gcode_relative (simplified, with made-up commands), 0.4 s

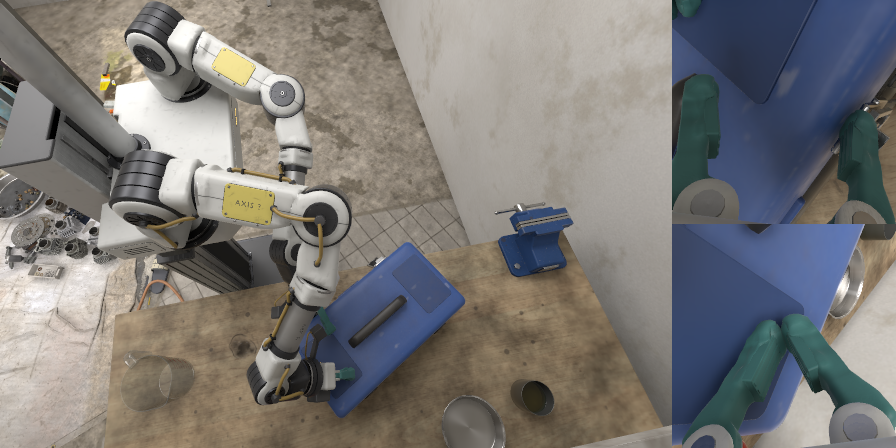R 304 -506 195, 71 -12 -69, 69 -10 72, 0. L 263 -386 186, 16 -72 -68, -51 53 -68, 72. Camera 315 -476 949, 4 39 -92, 98 -19 -4

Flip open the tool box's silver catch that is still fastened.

T1 G91 G1 X-0.1 Y-0.5 Z-0.1
T2 G91 G1 X-2.8 Y4.4 Z-3.4 A0.0 B0.0 C0.0 S72.0
